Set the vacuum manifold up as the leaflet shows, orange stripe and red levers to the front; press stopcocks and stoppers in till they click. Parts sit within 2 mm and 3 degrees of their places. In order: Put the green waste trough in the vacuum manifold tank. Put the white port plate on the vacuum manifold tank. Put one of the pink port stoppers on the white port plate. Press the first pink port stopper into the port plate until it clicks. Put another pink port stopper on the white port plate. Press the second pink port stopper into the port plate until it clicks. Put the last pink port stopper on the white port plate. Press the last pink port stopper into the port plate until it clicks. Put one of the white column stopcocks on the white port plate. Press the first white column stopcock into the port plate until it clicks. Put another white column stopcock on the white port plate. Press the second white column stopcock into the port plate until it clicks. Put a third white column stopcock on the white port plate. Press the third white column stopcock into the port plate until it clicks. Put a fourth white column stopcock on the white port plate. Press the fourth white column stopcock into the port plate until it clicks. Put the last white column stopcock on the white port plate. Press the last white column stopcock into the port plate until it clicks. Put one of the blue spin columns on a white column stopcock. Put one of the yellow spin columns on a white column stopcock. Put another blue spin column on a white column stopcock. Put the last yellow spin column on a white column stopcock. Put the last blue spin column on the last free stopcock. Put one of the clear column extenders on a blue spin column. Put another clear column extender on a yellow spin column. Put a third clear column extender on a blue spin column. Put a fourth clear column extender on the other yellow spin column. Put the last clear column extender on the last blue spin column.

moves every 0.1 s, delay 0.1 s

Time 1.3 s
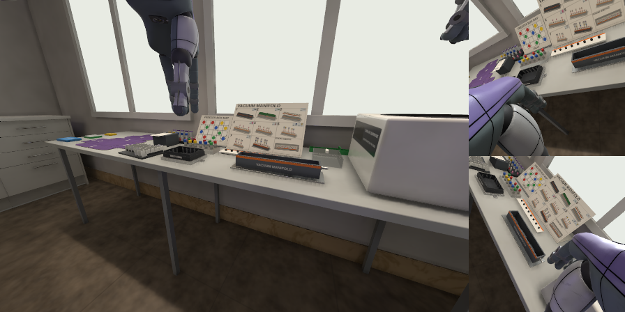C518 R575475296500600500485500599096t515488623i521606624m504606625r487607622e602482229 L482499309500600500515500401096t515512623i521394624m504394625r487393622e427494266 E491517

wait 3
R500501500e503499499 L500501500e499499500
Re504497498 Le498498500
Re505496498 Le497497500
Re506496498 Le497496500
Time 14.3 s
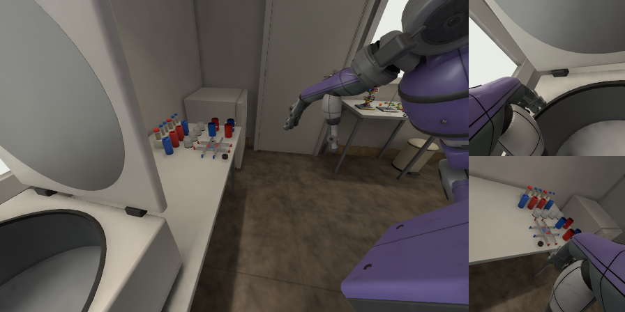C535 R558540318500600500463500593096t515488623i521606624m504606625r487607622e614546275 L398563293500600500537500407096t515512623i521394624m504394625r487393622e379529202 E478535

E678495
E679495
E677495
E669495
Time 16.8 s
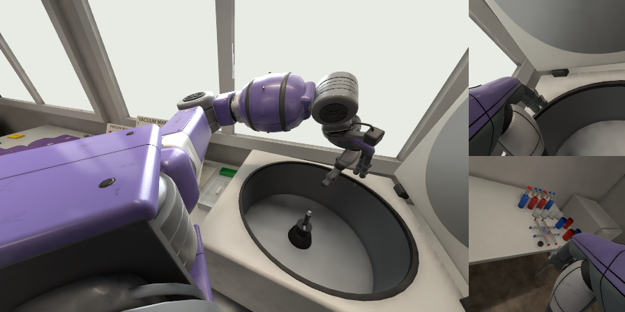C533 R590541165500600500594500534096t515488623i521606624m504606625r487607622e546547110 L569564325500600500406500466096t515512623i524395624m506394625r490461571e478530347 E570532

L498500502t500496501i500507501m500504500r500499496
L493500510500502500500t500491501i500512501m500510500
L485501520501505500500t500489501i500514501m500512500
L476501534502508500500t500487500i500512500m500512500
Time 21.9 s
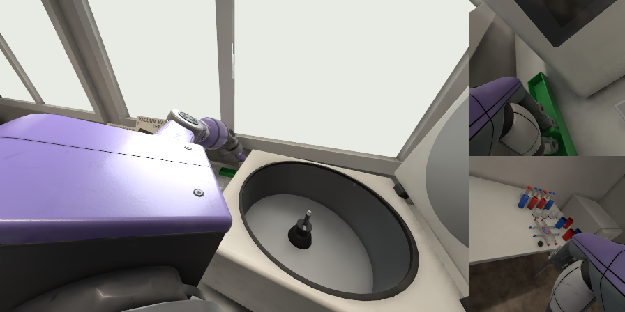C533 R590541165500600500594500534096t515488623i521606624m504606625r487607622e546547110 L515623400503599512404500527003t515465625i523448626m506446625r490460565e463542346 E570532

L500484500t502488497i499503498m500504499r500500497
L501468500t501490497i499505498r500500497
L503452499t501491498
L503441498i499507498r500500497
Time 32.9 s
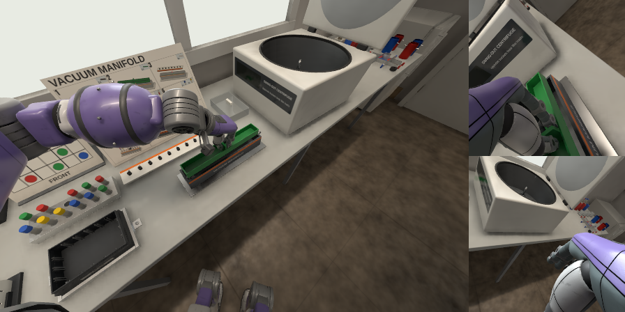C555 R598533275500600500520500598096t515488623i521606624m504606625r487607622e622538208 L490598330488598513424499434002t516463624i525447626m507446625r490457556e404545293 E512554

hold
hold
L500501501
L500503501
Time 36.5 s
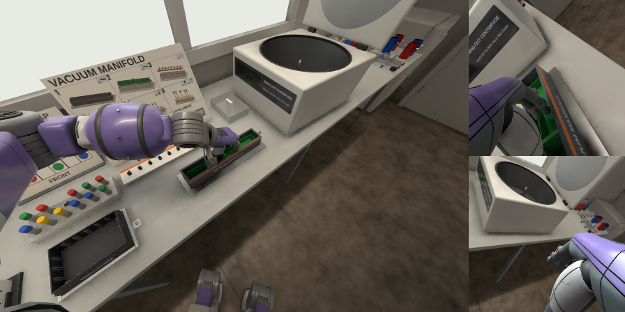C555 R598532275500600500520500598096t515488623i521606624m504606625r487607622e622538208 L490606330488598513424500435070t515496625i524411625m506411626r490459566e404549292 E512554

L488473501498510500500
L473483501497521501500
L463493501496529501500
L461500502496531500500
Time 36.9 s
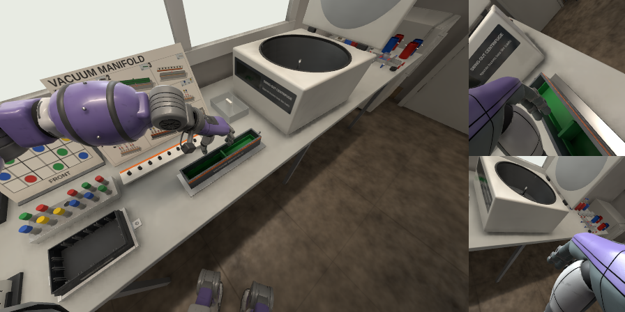C555 R599532275500600500520500598096t515488623i521606624m504606625r487607622e622538208 L481598330490599512410496457070t515496625i524411625m506411626r490459566e395540287 E512554

L461503503496532500500
L461504503496532500500
L460505503496533500500
L459506502495535500500
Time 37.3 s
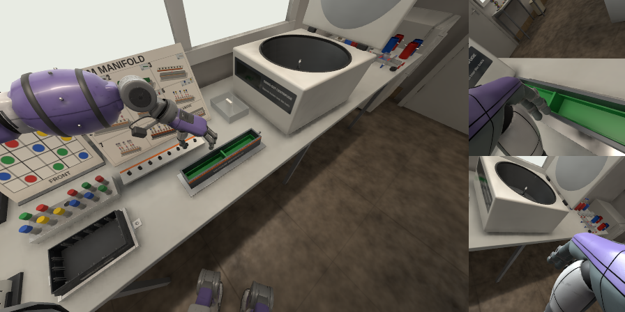C555 R598532275500600500520500598096t515488623i521606624m504606625r487607622e622538208 L464600331495599510400495502070t515496625i524411625m506411626r490459566e390537281 E512554

L458506502495536500500e504501505
L459505501495535500500e508500510
L459506502496535501500
L459507502496535501500
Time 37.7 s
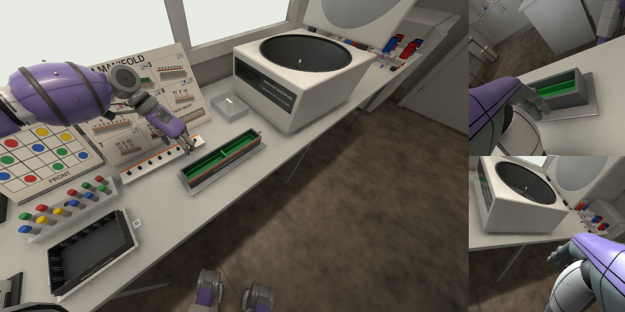C555 R598532275500600500520500598096t515488623i521606624m504606625r487607622e622538208 L447602332500600505414497550070t515496625i524411625m506411626r490459566e392538284 E512554

L462509501496532501500
L471511501496525501500
L481512500497517502500
L491508500499509502500
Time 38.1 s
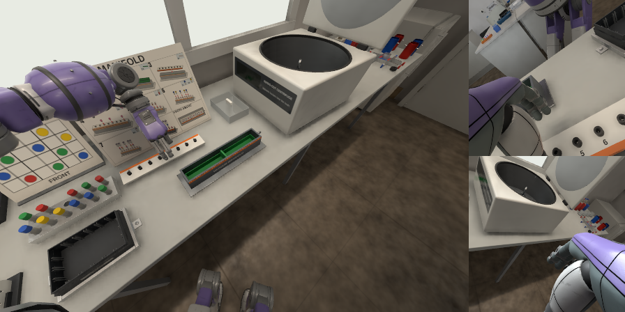C555 R598532275500600500520500598096t515488623i521606624m504606625r487607622e622538208 L434606332501600500438501578070t515496625i524411625m506411626r490459566e397540289 E512554

L497503500
hold
hold
L501508501
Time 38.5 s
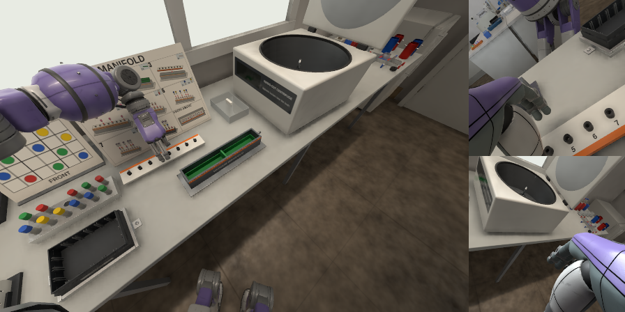C555 R598532275500600500520500598096t515488623i521606624m504606625r487607622e622538208 L434607332500600500440500580070t515496625i524411625m506411626r490459566e398541289 E512554

L502516502
L501519501
L501516501
L501514501
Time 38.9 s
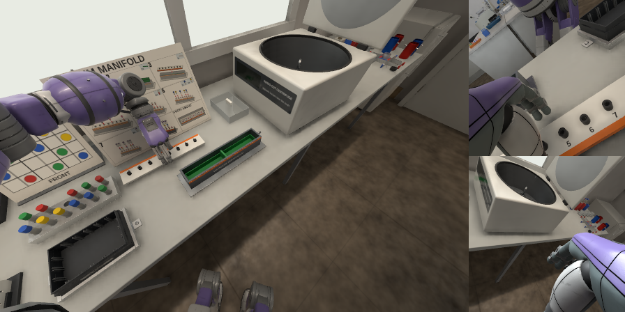C555 R598532275500600500520500598096t515488623i521606624m504606625r487607622e622538208 L434614333500600500440500580070t515496625i524411625m506411626r490459566e400544290 E512554

L500513500
hold
L500503500
hold
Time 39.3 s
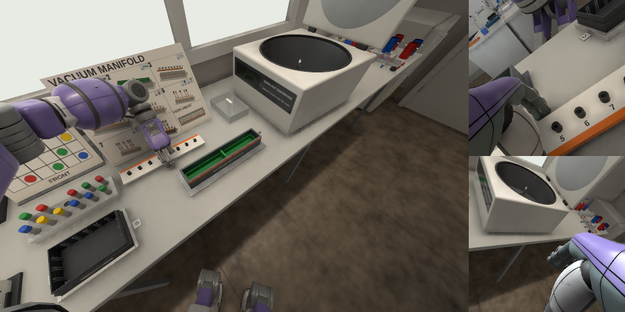C555 R598532275500600500520500598096t515488623i521606624m504606625r487607622e622538208 L434617333500600500440500580070t515496625i524411625m506411626r490459566e401545290 E512554

L500500500
Lt500498500i500503500m500503500
Lt500496500i500505500m500505500
Li500505500
Lt500496500i500505500m500505500
Lt500496500i500505500m500505500
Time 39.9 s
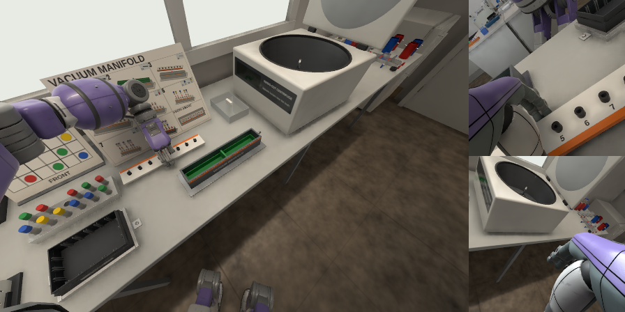C555 R598532275500600500520500598096t515488623i521606624m504606625r487607622e622538208 L434617333500600500440500580062t515492625i524416625m506416626r490459566e401545290 E512554

Li500505500m500505500
Lt500496500i500500501m501500500
Lt500496500i500499500
Lt500495500i500503500m500503499
Lt501484498i499510499m500510498r500500498
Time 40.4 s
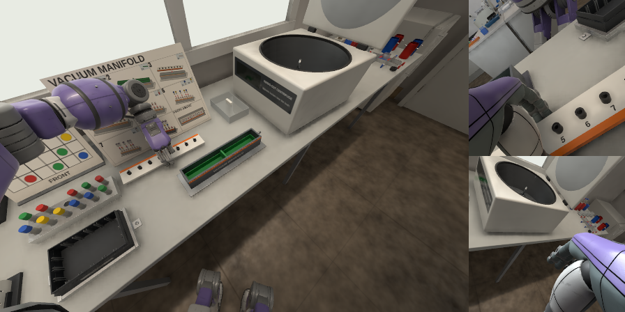C555 R598532275500600500520500598096t515488623i521606624m504606625r487607622e622538208 L434617333500600500439500580055t515488625i524418626m506418625r490459566e401545290 E512554

Lt501474495i499515498m499515496r500500497
Lt502472495i499515498m500515497
L500498500t502470494i499516498m499516497r500500497
L500485500r500500497e496490500
L501470500500499500500
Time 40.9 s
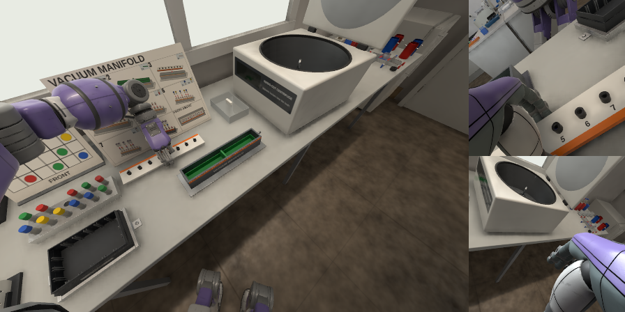C555 R598532275500600500520500598096t515488623i521606624m504606625r487607622e622538208 L434616333500600500440500580052t515488625i524420626m506420625r490459562e400544290 E512554

L505455499500494500500m500515496r500500497
L510449497500487500500
L516457496500477500500
L521477495500470500500r500499498
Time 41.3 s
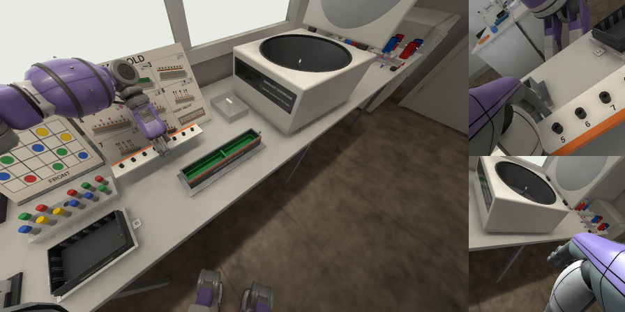C555 R598532275500600500520500598096t515488623i521606624m504606625r487607622e622538208 L437598332500600501430499571052t515488625i524421626m507420626r490459559e394537286 E512554

L524490494500466499500e482491481
L525496494500465499500
L525498494500464499500r500499499
L525499494500465499500
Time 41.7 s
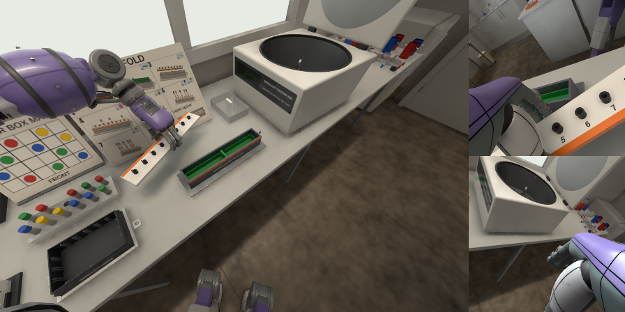C555 R598532275500600500520500598096t515488623i521606624m504606625r487607622e623538208 L447594330499600500404499530052t515488625i524421626m507420626r490458557e387534278 E512554

L524500495500465499500
L523500496500465500500
L523501496500465500500
L522501497500466499500
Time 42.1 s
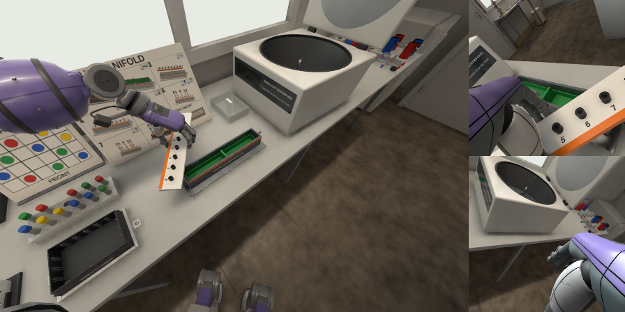C555 R598532275500600500520500598096t515488623i521606624m504606625r487607622e623538208 L457594328499600500402499479052t515488625i524421626m507420626r490457556e383533273 E512554

L522502498500465499500
L521502499500465499500
L521502499500466499500
L521502500500465500500e512507518
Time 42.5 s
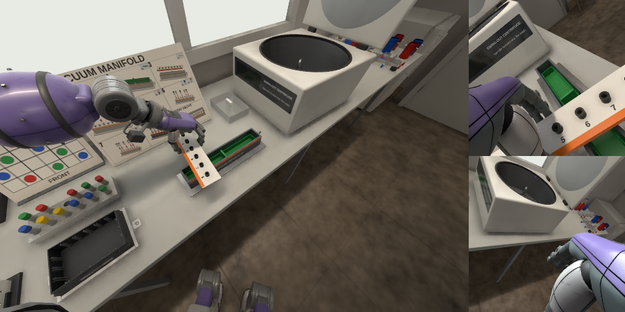C555 R598532275500600500520500598096t515488623i521606624m504606625r487607622e623538208 L466595327500600499424499435052t515488625i524421626m507420626r490457556e385534274 E512554

L520502502501465500500e519510524
L519502503501464500500e524513528
L518503502501465499500
L519503502501465500500
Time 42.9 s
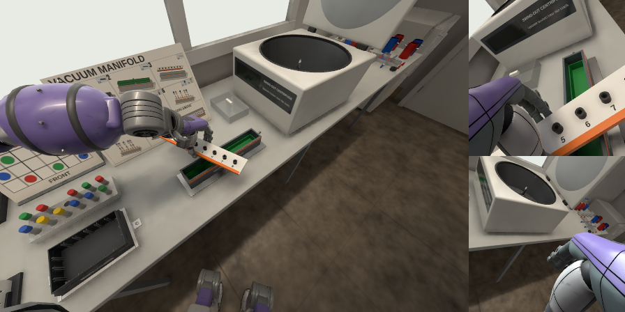C555 R598532275500600500520500598096t515488623i521606624m504606625r487607622e622538208 L474596327500600500465500406052t515488625i524421626m507420626r490457556e394540285 E512554

L518503503500465500500
L518504503500465500500
L517505503500465500500e547517526
L517505503500465500500e550515523
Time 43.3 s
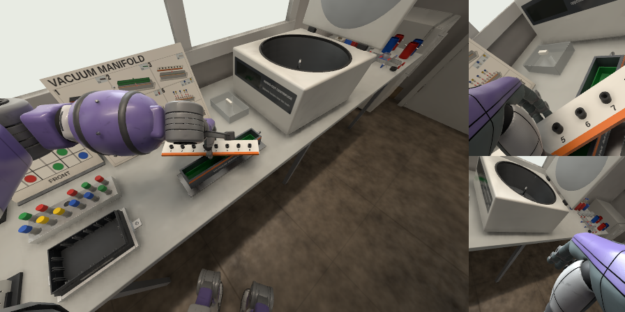C555 R598532275500600500520500598096t515488623i521606624m504606625r487607622e622538208 L482598329501600500515500401052t515488625i524421626m507420626r490457556e412548297 E512554

L516504503499468501500e546509519
L515504502499471501500e541498518
L511503502500479500500e529491514
L507502502500486500500e518490509
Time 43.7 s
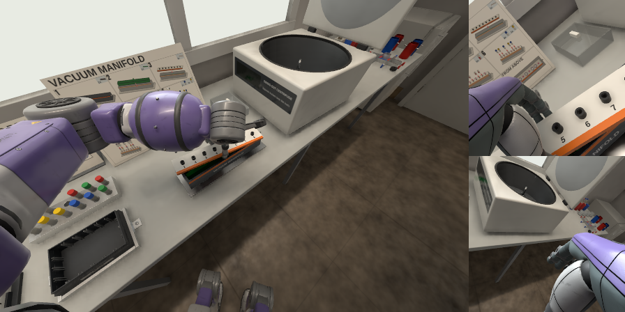C555 R598532275500600500520500598096t515488623i521606624m504606625r487607622e622538208 L488600330500600500556500417052t515488625i524421626m507420626r490457556e428549305 E512554

Le509494504
hold
L500499500500500500500
L500498500
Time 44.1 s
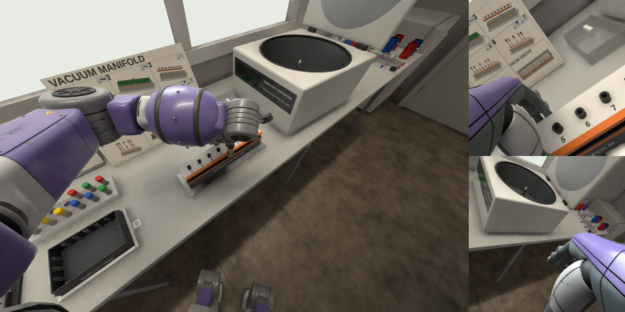C555 R598532275500600500520500598096t515488623i521606624m504606625r487607622e622538208 L489601330500600500563500422052t515488625i524421626m507420626r490457556e431548306 E512554

L500499500
L500501500e501497501
L500502501e502494502
L500503501e502494502
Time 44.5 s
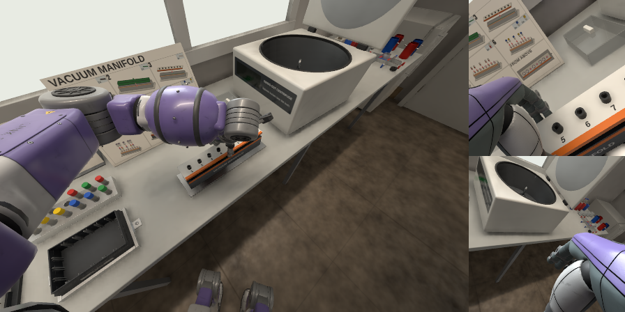C555 R598532275500600500520500598096t515488623i521606624m504606625r487607622e622538208 L489601330500600500563500422052t515488625i524421626m507420626r490457556e431547306 E512554

L500506501500500501500e502496502
L500507500e502496502
L500506500e500497501
L500504500e500499500
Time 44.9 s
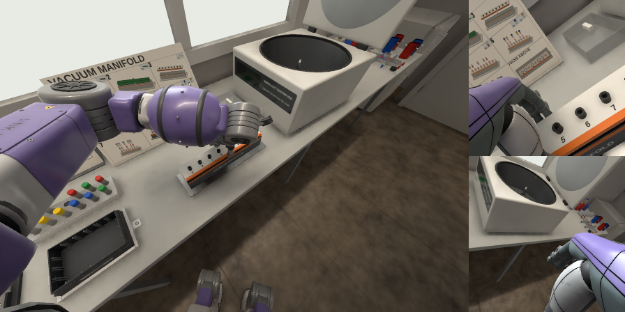C555 R598532275500600500520500598096t515488623i521606624m504606625r487607622e622538208 L489603331499600500563501422052t515488625i524421626m507420626r490457556e432545307 E512554

Le500499500
hold
hold
L500500499t501484498i499508499m500508498
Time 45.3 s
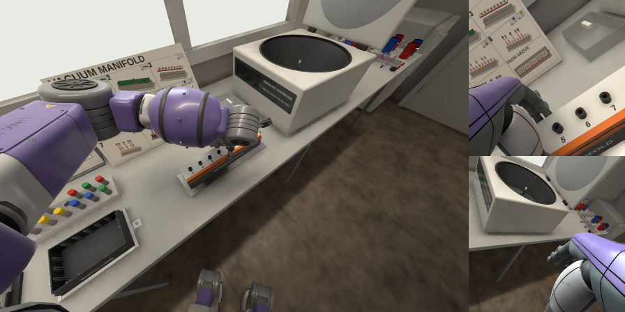C555 R599532275500600500520500598096t515488623i521606624m504606625r487607622e622538208 L489604331499600500563500422052t515488625i524421626m507421626r490457556e432545307 E512554

Lt500499500i500501500m500501500
Lt500501500i500499500m500499500
Lt500501500i500498500m500498500
Lt500501500i500498500m500498500
Lt500502500i500497500m500497500
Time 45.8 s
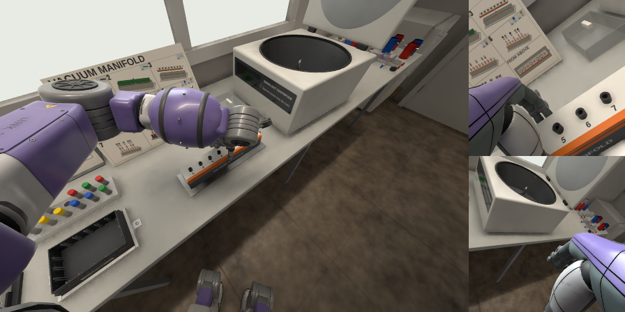C555 R598532275500600500520500598096t515488623i521606624m504606625r487607622e622538208 L489604330499600500563501422058t516491625i524418626m507418626r490457556e432545307 E512554

Lt500507500i500492500m500492500r500501504
Li500492500m500492500r500502506
Lr500502506
Lr500501505
L500495500r500500504e500493502
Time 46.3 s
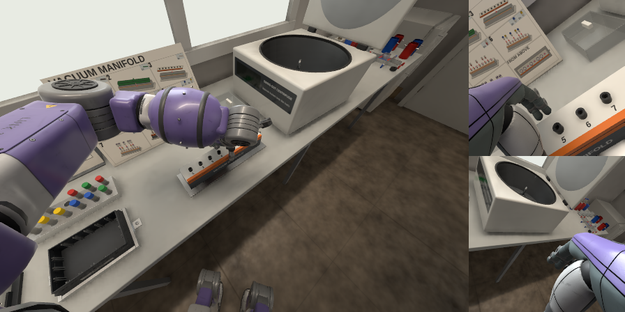C555 R598532275500600500520500598096t515488623i521606624m504606625r487607622e622538208 L489604330499600500563501422072t516497625i524410626m507410626r490460562e432545307 E512554

L500484500t499500500r500500503e500483504
L500477501e500475505
L500476501e501472505
L500482500e499480503
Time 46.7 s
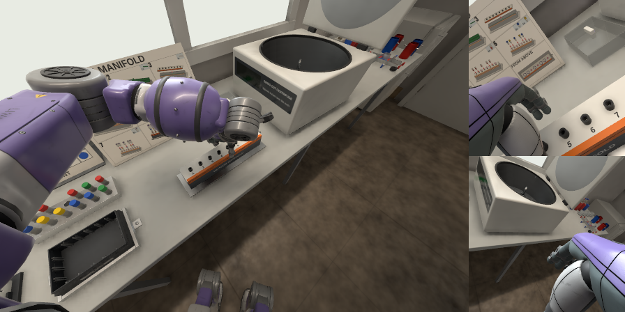C555 R599532275500600500520500598096t515488623i521606624m504606625r487607622e622538208 L489598331499600500563501422073t515497625i524410626m507410626r490460566e432536309 E512554

Le500491501
L500498500
hold
hold
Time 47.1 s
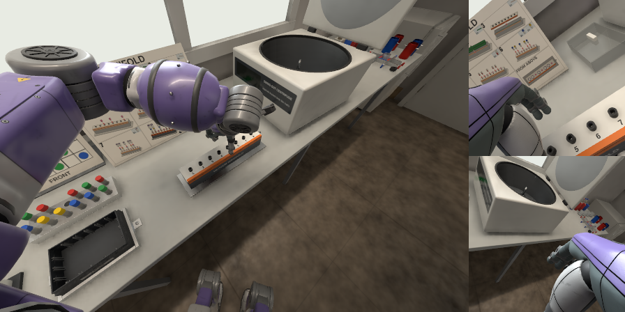C555 R598533275500600500520500598096t515488623i521606624m504606625r487607622e622538208 L489594331499600500563501422073t515497625i524410626m507410626r490460566e432534309 E512554

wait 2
Lt500501500i498497500m499505498
Lt500506500i496492500m498523490
Lt500511499i493488499m498539473
Lt500513498i493488498m500539460
Lm503524460
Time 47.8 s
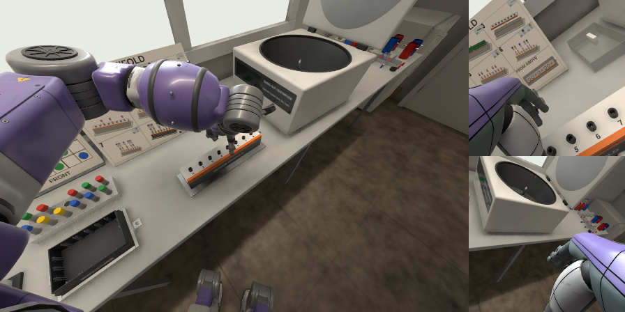C555 R598533275500600500520500598096t515488623i521606624m504606625r487607622e622538208 L489594331499600500563501422070t515505624i519399625m503441608r490460566e432534309 E512554

hold
hold
Lm500500497
hold
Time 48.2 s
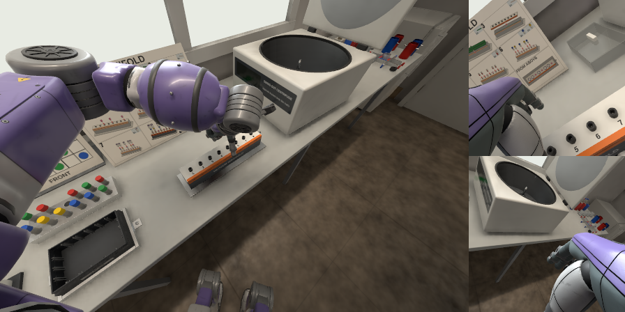C555 R598533275500600500520500598096t515488623i521606624m504606625r487607622e622538208 L489594331499600500563501422071t515512623i515394624m506456575r490460566e432534309 E512554

Lm500500499
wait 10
L489498499500501500500t501489502i500504502e489491498
L476496497500502500500t501484502i500510502e477482495
L459492496500504499500t500484501i499511501e457483486
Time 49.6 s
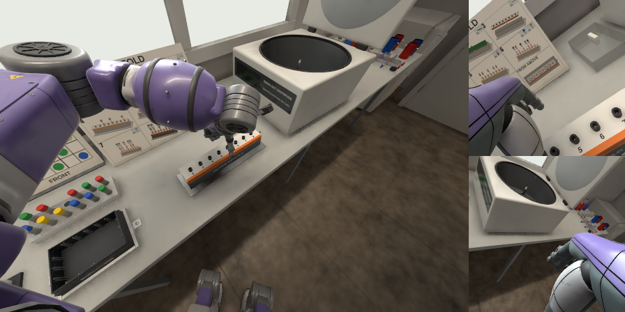C555 R598533275500600500520500598096t515488623i521606624m504606625r487607622e622538208 L485593330499600500562501421061t515503624i515399625m506457574r490460566e427530308 E512554

L448490494500505499500t500488500i500513500e444487477
L441489494500506500500t500489500i500511500e436491467
L438489493500506501500t500487500i500512500e435493458
L436488493500506500500t500485500i500512500e438493448
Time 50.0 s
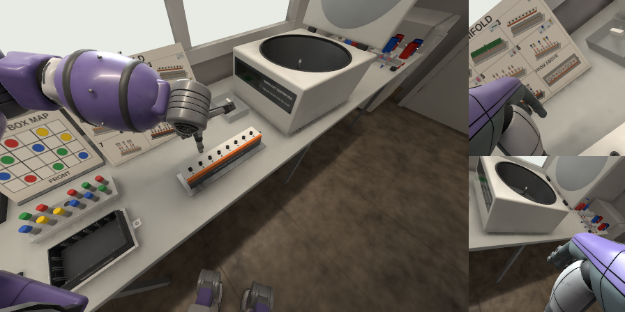C555 R598532275500600500520500598096t515488623i521606624m504606625r487607622e622538208 L461589327500600500555501417037t515488625i515415625m506457574r490460566e402526295 E512554

L437488493500506500500i500512500e441499439
L438489492500506500500t500491500i500512500
L437491491500506501500t500497500i500509500
L437493489500506500500t500490498i501512498m500500499r500500499
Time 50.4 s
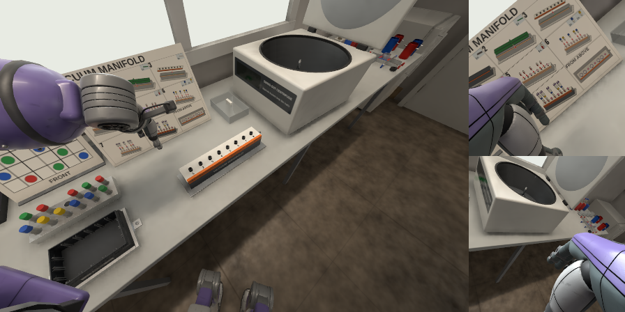C555 R599533275500600500520500598096t515488623i521606624m504606625r487607622e622538209 L435584324500600501547500412018t515476625i515429626m506457574r490460566e380526266 E512554

L438495486500506500500t500500499i500502500m499500500r500500501
L437498483500507500500t500496499i500505499r500500501e485508420
L439501481500507501500t502482494i503518494m500500498r500500498e494510423
L440504478500506501500t500502501i499500500m500500501r499500500e500509429
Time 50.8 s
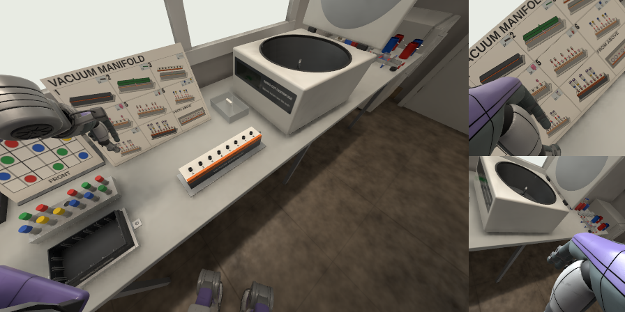C555 R598532275500600500520500598096t515488623i521606624m504606625r487607622e623538208 L409583317500600500538500408007t516469623i516438624m506457574r490460566e373529234 E512554

L440506475500506500500t500497500i500503500m501500500r500500499e507504434
L442509473499506500500t499510503i498489503m500500501r500500501e510499443
L443510473500507500500e512496452
L444510473500507501500i499495501e512495462
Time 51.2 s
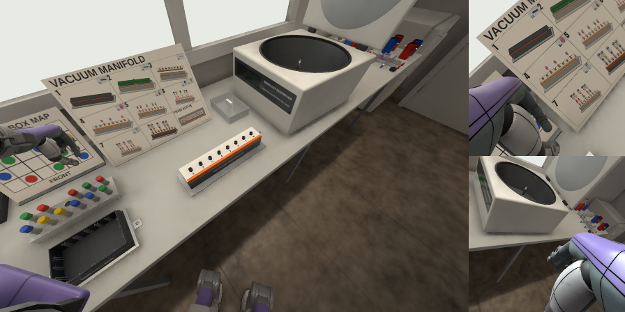C555 R599533275500600500520500598096t515488623i521606624m504606625r487607622e622538209 L385587306501600500529500404010t515471624i516436625m506457574r490460566e377530209 E512554

L443510472500506501500e511495471
L443510472500506500500e509497479
L443510473500507500500e506500487
L444510473500507501500e504506492
